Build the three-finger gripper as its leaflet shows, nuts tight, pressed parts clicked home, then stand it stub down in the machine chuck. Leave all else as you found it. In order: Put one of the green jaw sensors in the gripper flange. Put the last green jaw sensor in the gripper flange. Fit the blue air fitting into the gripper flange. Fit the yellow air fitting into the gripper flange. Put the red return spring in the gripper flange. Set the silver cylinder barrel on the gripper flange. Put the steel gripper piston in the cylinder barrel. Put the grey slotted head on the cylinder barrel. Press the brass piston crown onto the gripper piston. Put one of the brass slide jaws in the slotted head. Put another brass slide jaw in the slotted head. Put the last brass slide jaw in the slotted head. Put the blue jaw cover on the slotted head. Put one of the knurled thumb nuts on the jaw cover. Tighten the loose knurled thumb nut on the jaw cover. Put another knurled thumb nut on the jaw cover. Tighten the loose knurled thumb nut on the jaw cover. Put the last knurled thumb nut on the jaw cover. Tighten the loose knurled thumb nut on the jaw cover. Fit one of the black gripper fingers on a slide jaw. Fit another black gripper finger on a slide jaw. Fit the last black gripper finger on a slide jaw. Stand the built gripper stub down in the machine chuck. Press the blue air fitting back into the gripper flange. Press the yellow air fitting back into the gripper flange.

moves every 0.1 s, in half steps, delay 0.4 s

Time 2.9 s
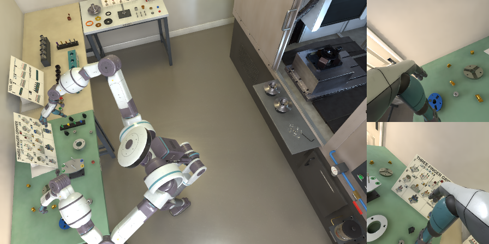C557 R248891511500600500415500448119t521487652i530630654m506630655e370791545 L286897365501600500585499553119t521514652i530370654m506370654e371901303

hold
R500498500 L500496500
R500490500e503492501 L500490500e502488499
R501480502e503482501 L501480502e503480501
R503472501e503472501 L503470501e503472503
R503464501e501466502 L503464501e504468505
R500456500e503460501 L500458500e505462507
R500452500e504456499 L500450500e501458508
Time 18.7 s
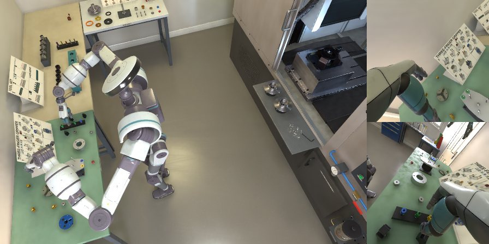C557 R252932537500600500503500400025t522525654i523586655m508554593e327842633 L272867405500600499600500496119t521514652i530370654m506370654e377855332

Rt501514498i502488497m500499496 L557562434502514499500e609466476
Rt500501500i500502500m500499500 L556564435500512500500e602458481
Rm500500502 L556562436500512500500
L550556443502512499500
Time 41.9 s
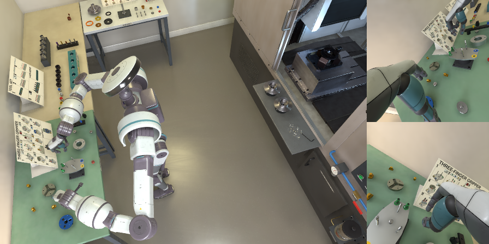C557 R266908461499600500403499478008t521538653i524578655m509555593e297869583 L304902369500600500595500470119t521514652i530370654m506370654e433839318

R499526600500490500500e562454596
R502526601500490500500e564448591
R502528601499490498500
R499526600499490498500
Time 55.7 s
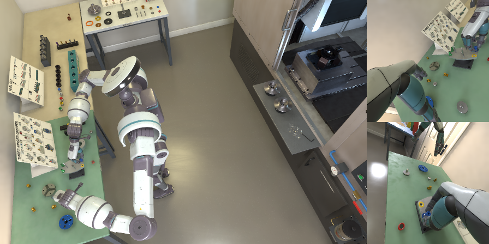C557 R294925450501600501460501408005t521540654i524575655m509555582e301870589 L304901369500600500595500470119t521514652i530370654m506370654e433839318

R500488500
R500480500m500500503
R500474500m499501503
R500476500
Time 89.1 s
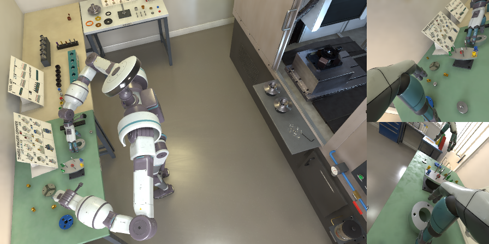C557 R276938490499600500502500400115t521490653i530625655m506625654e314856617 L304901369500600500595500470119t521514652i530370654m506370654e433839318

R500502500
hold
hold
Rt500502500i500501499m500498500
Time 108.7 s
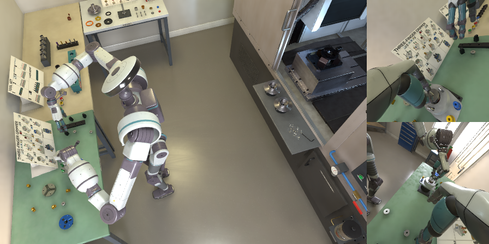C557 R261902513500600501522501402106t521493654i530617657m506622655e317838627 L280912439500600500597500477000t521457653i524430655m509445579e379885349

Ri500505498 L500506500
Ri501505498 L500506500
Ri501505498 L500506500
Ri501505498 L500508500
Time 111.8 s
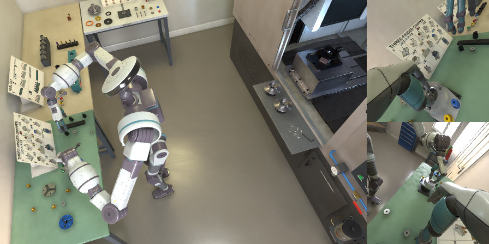C557 R261902512500600501522501402106t521493654i530617657m506622655e317838626 L279919439501600500597499476010t521464653i523422655m509446586e381887350

Ri500505498 L500456500t500499500
Ri500505498 L500472500m500499502
Ri501505498
Ri501506498
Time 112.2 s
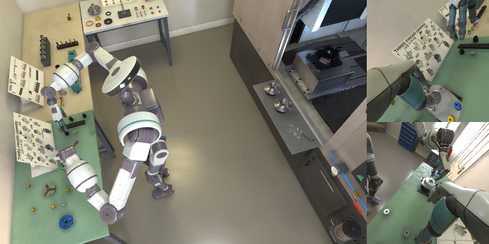C557 R261901512500600501522501402106t521493654i529617657m506622655e317838626 L279909439501600500597499476008t521463653i523422655m509447590e378885349

Ri500506498
Ri500506498
Ri500505498 Lt500502501i500496501m499500502
Ri500505498 Lt500514503i500483503m499499515
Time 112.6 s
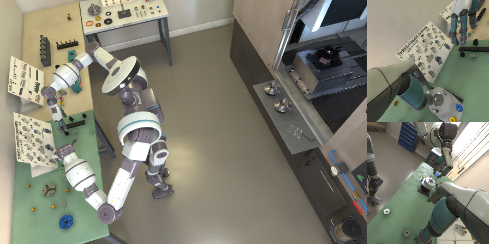C557 R261902512500600501522501402106t521493654i530617657m506622655e317838626 L279904439501600500597499477008t521462653i523422655m509446592e376882349

Ri500505498 Lt500531502i501467502m497481543
Ri500505498 Lt501540500i504465500m497443557
Ri500506498 Lt500537496i506468496m498429543
Ri501506498 Lt500524496i505479496m500444518
Ri501506498 Li503489497m501474501
Ri501505498 Lm500491500
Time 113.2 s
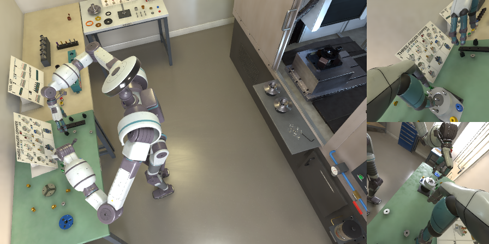C557 R261902512500600501522501402106t521493654i529617657m506622655e317838626 L279904439501600500597499476031t521476656i523404658m508444611e376883349

Ri500505498 Lt500499500i501501500m500500499
Ri500505498 L492504490t500501500i500503501m500501500
Ri500505498 L478510477500502500500t500494502i500504501m500505500e502488488
Ri500505498 L459520456500506500500t500497501m500502500
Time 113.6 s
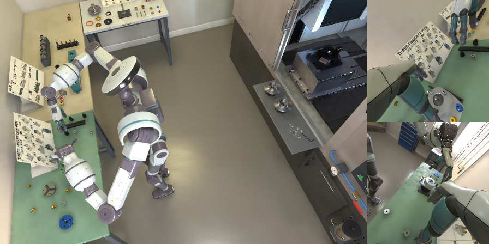C557 R261902512500600501522501402106t521493654i530617657m506622655e317838626 L279904439501600500597499476119t521513652i529372654m506373655e376883349

Ri500506498 L441528440500508500500
Ri500506498 L433532430502508499500
Ri500506498 L432532426501510502500
Ri500505498 L432532426501510502500
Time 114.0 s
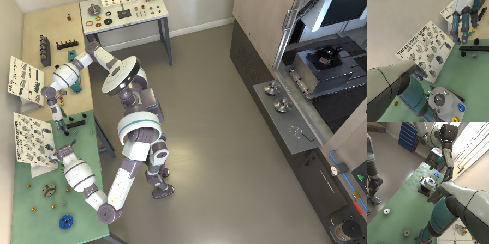C557 R261902513500600501522501402106t521493654i530617657m506622655e317838626 L277905437501600500597499476119t522512652i530373654m506373654e376882348

Ri500505498 L432532428501508502500
Ri500505498 L430532429501508502500
Ri500505498 L430534429499508503500
Ri501506498 L434542432499508503500
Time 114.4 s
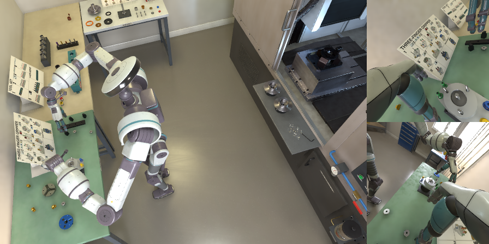C557 R261902512500600501522501402106t521493654i529617657m506622655e317838627 L264912423502600500595498469114t522509653i530375655m506375654e376879345

Ri501506498 L440554438499508503500
Ri501506498 L455564451
Ri500505498 L470566467
Ri500505498 L485558484
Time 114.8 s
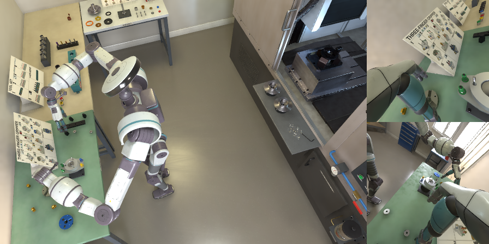C557 R261902512500600501522501402106t521493654i529617657m506622655e317838627 L250919408502600500593499463114t522509653i530375655m506375654e373877346

Ri500505498 L496544495
Ri500505498 L500526500
Ri500505498
Ri500506498 L501502502
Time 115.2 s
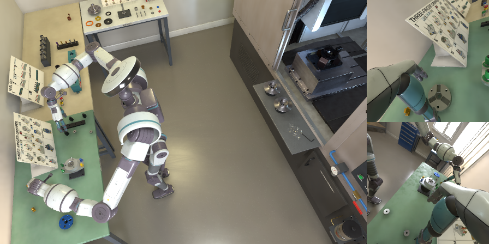C557 R261902512500600501522501402106t521493654i530617657m506622655e317838626 L240929398501600500591499460114t522509653i530375655m506375654e369878349

Ri500506498
Ri500506498
Ri500505498
Ri500505498 L501502502
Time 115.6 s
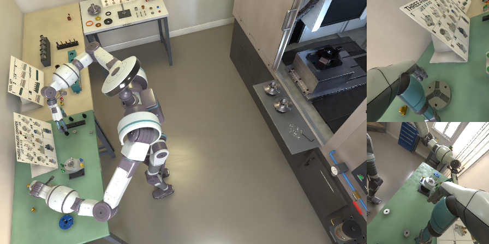C557 R261901512500600501522501402106t521493654i530617657m506622655e317838627 L239937397501600500592499460114t522509653i530375655m506375654e369881351

Ri500505498 L504508509500502500500e502498499
Ri501505498 L507514517
Ri501505498 L506520519
Ri500506498 L506526519501502502500
Ri500506498 L505526513
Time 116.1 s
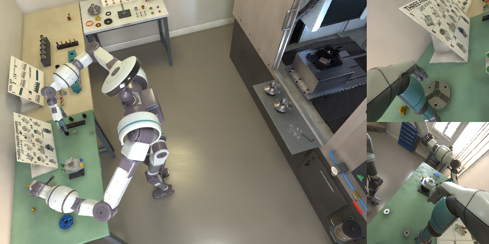C557 R261902512500600501522501402106t521493654i529617657m506622655e317838627 L239937397501600500592500460114t522509653i530375655m506375654e369881351

Ri500506498 L503520507
Ri500505498 L501516504
Ri500505498 L501512502
Ri500505498 L500506500
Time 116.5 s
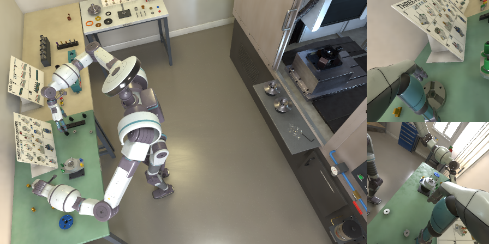C557 R261902512500600501522501402106t521493654i530617657m506622655e317838626 L240942401500600500591500459114t522509653i530375655m506375654e370882352

Ri500505498
Ri501506498
Ri501506498
Ri501506498 Lt500498500i500502500m500503500
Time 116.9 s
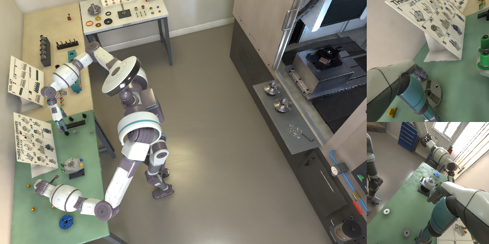C557 R261901512500600501522501402106t521493654i529617657m506622655e317838626 L241945402500600500591500458114t522509653i530375655m506375654e370884353

Ri500505498 Lt500495500i500504500m500506500
Ri500505498 Li500504500
Ri500505498 Lt500495500i500504500m500506501
Ri500505498 Lt500495500i500504500m500505500
Ri500505498 Lt500495500i500504500m500505500
Ri500506498 Lt499496500i500503500m500505500
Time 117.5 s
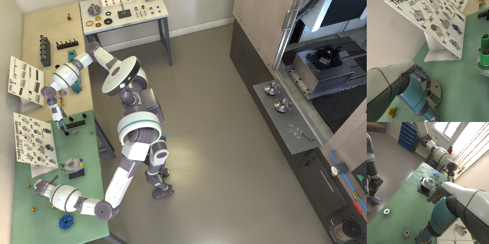C557 R261902512500600501522501402106t521493654i530617657m506622655e317838626 L240945402500600500591500458107t522506653i530378655m506379654e370884353

Ri500506498 Lt499496500i500503500m500505500
Ri500506498 Lt500496500i500503500m500505500
Ri500505498 Lt500496500i500503500m500505500
Ri500505498 Lt500501500i500503500m499500500
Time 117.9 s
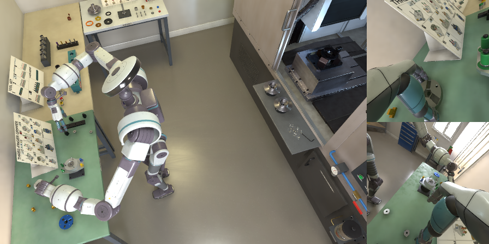C557 R261902512500600501522501402106t521493654i530617657m506622655e317838626 L240945402500600500591500458095t522500653i530384655m506385654e370884353

Ri500505498 Li500503500
Ri501505498 Li500504500
Ri501506498 Lt500498500i500499500m501501500
Ri500506498 Lt500491501i500503500m501503500
Ri500506498 L500496500t501485501i500507501m501505500
Ri500505498 L500488500t501482500i500510500m500506499
Ri500505498 L500474500t501484500
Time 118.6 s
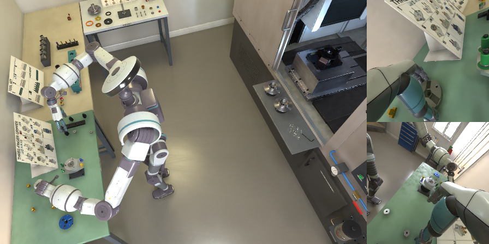C557 R261902512500600501522501402106t521493654i530617657m506622655e317838626 L240945402500600500591500458089t521498653i530388655m506389655e370884353

Ri500505498 L501454504i500510500m500507499
Ri500505498 L511426511t500485500
Ri500505498 L522408522500498500500m500506500
Ri501506498 L535408533499496498500
Ri501506498 L548420545501492497500e513480478
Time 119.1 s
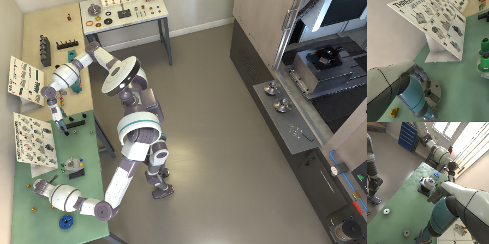C557 R261902512500600501522501402106t521493654i529617657m506622655e317838626 L240942402500600500591500458086t522495654i530389655m506390654e371883352

Ri501506498 L557430557501490497500
Ri500505498 L563438561500490500500
Ri500505498 L565444565500490500500
Ri500505498 L567446564501490497500
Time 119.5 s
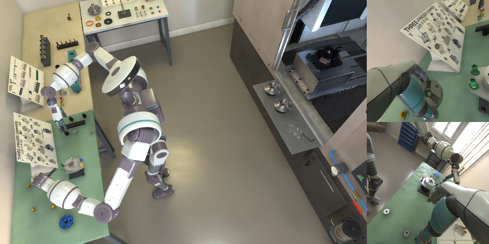C557 R261902512500600501522501402106t521493654i530617657m506622655e317838626 L246924407500600500592500460086t521495654i530389655m506390654e372879348

Ri500505498 L567446566501490497500
Ri500505498 L565450566501490497500
Ri500506498 L568456568499490498500
Ri500506498 L565468566499492498500
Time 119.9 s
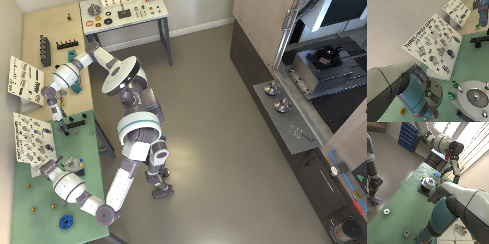C557 R261902512500600501522501402106t521493654i530617657m506622655e317838626 L259911420499600500595501468086t521495654i530389655m506390654e375878345

Ri500506498 L554502554e498514512
Ri500505498 L536532537501498497500e508518510
Ri500505498 L518542519
Ri500505498 L505534507
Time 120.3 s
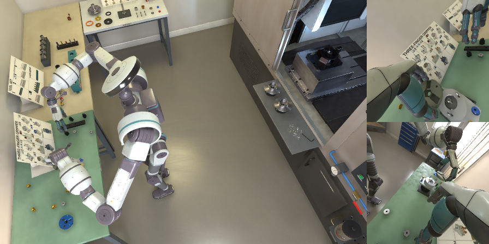C557 R261902512500600501522501402106t521493654i529617657m506622655e317838626 L273901434499600500597501475085t521495654i530389655m506390655e375879346

Ri501505498 L500516500
Ri501506498 L500504500
Ri501506498
Ri500506498
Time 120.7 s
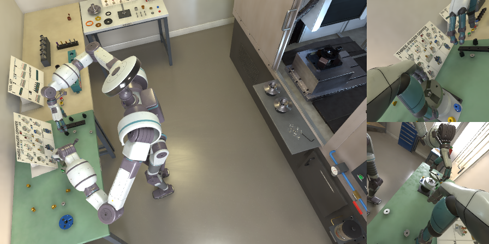C557 R261902512500600501522501402106t521493654i529617657m506622655e317838626 L280907440500600500597500477085t521495654i530389655m506390655e376883349

Ri500505498 L502500499
Ri500505498 L502502499499504503500
Ri500505498 L503504501498506505500
Ri500505498 L503504501
Ri500505498 L503504501
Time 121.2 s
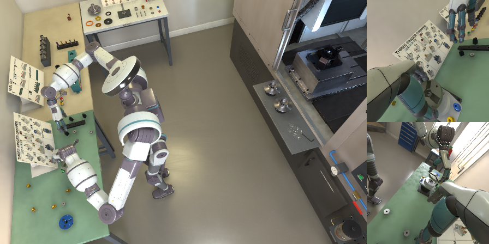C557 R261902513500600501522501402106t521493654i530617657m506622655e317838626 L280908440500600500597500477085t521495654i530389655m506390655e377883349

Ri500506498 L500506500
Ri500506498 L500506500
Ri500506498 L500506500
Ri500505498 L500506500
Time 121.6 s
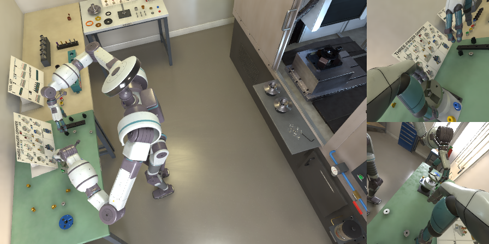C557 R261902512500600501522501402106t521493654i530617657m506622655e317838626 L280909440498600500597502474085t521495654i530389655m506390655e378884348

Ri500505498 L500508500
Ri501505498 L500508500
Ri501505498 L500510500
Ri500506498 L500510500
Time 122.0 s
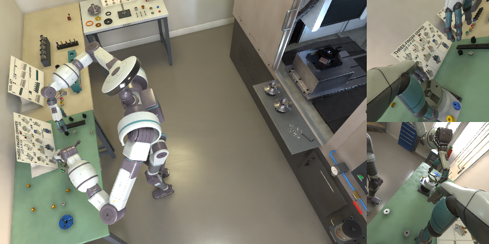C557 R261902512500600501522501402106t521493654i529617657m506622655e317838626 L280911440498600500597502474085t521495654i530389655m506390654e379884348

Ri500506498 L500510500
Ri500506498 L500510500
Ri500505498 L500512500
Ri500505498 L500512500
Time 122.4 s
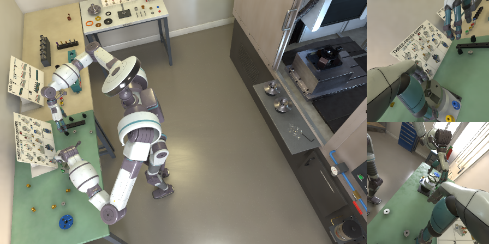C557 R261902512500600501522501402106t521493654i530617657m506622655e317838626 L280913440498600500597502474085t521495654i530389655m506390655e380885348

Ri500505498 L500510500
Ri500505498 L500510500
Ri501505498 L500510500
Ri501506498 L500508500
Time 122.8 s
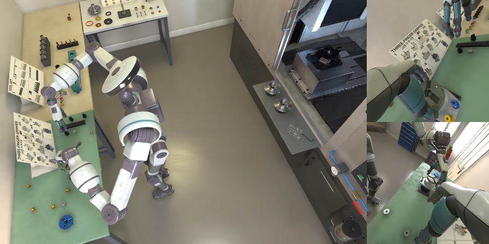C557 R261902512500600501522501402106t521493654i529617657m506622655e317838626 L280915440498600500597502474086t521495654i530389655m506390655e381886349

Ri501506498 L500506500
Ri500506498 L500504500
Ri500505498 L500504500
Ri500505498
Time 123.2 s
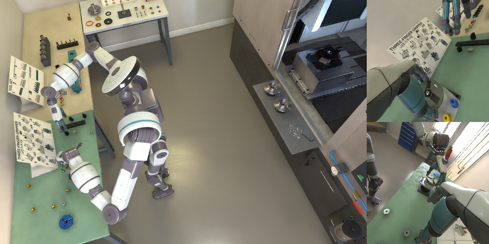C557 R261902512500600501522501402106t521493654i529617657m506622655e317838626 L280918440498600500597502474086t521495654i530389655m506390655e382887349

Ri500505498
Ri500505498
Ri500505498
Ri500506498 L500502500t500486500i499509500m501506499
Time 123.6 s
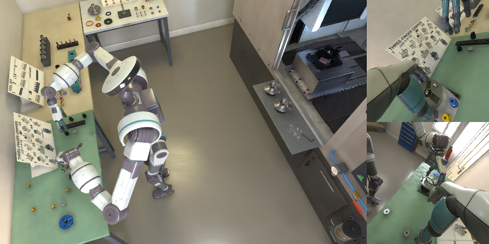C557 R261902512500600501522501402106t521493654i530617657m506622655e317838626 L280919440498600500597502474085t521495654i530389655m506390655e382887349

Ri500506498 Lt500494500i499504500m500502500
Ri500506498 Lt500501500i500499500m500499500
Ri500505498
Ri500505498 Li500499500m500499500
Ri501505498 Lt500501500i500499500m500499500
Ri501505498 Lt500502500i500498500m500498500
Ri500506498 Lt500506500i500494500m500494500
Ri500506498 Lt500509500i500491500m500490500
Ri500506498 Lt500506500
Ri500505498 Lt500503500
Ri500505498
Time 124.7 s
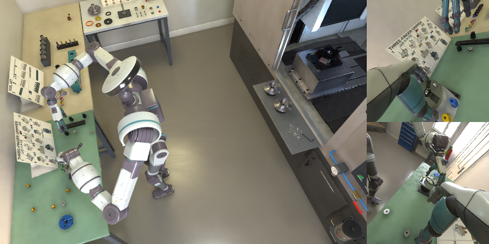C557 R261902512500600501522501402106t521493654i530617657m506622655e317838626 L280919440498600500597502474091t521498653i530387655m505387654e382887349

Ri500505498
Ri500505498 L500488500m501498500
Ri501505498 L500474500m501497500
Ri501506498 L500456500m500499500
Ri501506498 L500442500
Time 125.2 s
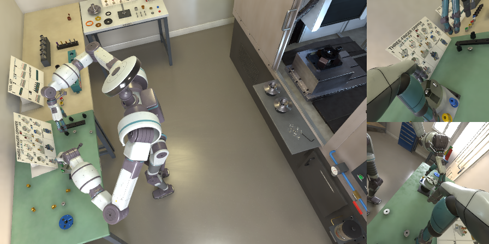C557 R261902512500600501522501402106t521493654i529617657m506622655e317838626 L280919440498600500597502474108t521506653i530378655m505379655e382887349

Ri500506498 L500442500e474474493
Ri500505498 L501454502m500501500
Ri500505498 L500474500
Ri500505498
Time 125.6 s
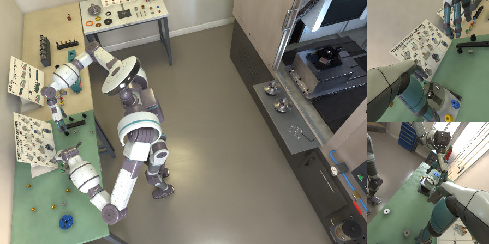C557 R261902512500600501522501402106t521493654i530617657m506622655e317838626 L280913440498600500597502474109t521506653i530378655m506377655e381886349

Ri500505498 L500498500
Ri500506498
Ri500506498
Ri500506498 Li499500500m500503500
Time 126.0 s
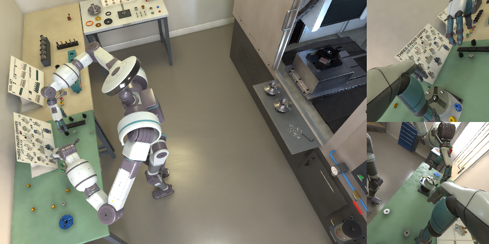C557 R261902512500600501522501402106t521493654i530617657m506622655e317838626 L280905440498600500597502474108t521506653i530378655m506378655e377882348

Ri500505498 Lt500502500i497497500m500526495
Ri500505498 Lt500505499i494495499m501550477
Ri500505498 Lt500506498i493494498m502559450
Ri501505498 Lt501505499m502540447
Ri501505498
Ri500506498 Lt500502500
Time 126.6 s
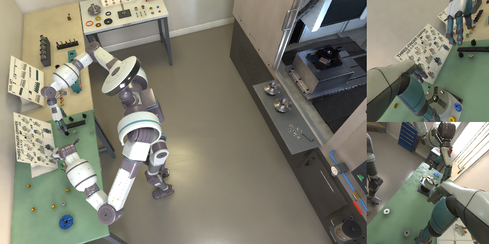C557 R261902512500600501522501402106t521493654i529617657m506622655e317838626 L280904440498600500597502474103t521508653i528375655m506394652e377882348

Ri500506498 Lm501501495
Ri500506498
Ri500505498
Ri500505498
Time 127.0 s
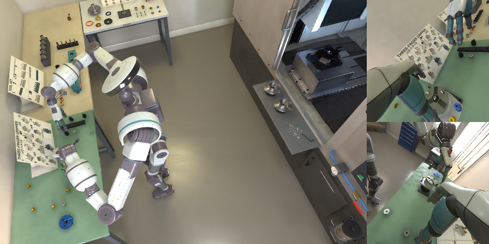C557 R261902512500600501522501402106t521493654i530617657m506622655e317838626 L280904440498600500597502474086t522514652i522371653m508445598e377882348

Ri500505498
Ri500505498 L497492499t500496501i499509502
Ri501506498 L497474497t500492502i499513502
Ri501506498 L486460493t500489501i500514501
Ri501506498 L456466477t500488501i500512500
Ri500505498 L430484461499500498500t500491500i500510500
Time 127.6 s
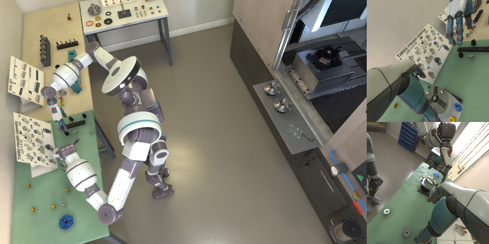C557 R261902512500600501522501402106t521493654i529617657m506622655e317838626 L280904440498600500597502474085t521514652i522371653m509446593e377882348

Ri500505498 L416512452t500495499i500510500
Ri500505498 L414530453500498500500t500498498i500511500
Ri500505498 L416542452t500495499i500511500
Ri500505498 L417542454t500491500i500511500
